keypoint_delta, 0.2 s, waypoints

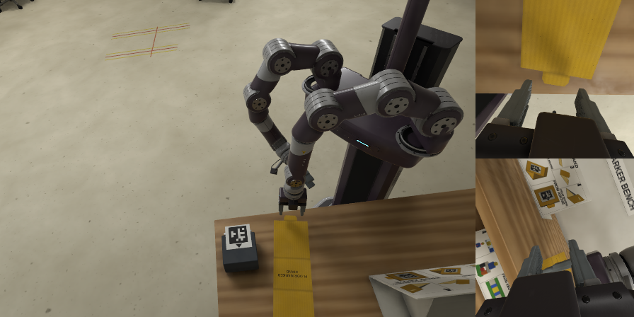R 196 963 703, 47 10 -88, -20 -96 -21, 43. L 118 1023 615, 0 100 0, -100 0 8, 68. Base. Camera 1075, -6 75 66, 100 9 0

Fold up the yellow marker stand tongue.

R500500500 L499525501500499500500500500 B500500500
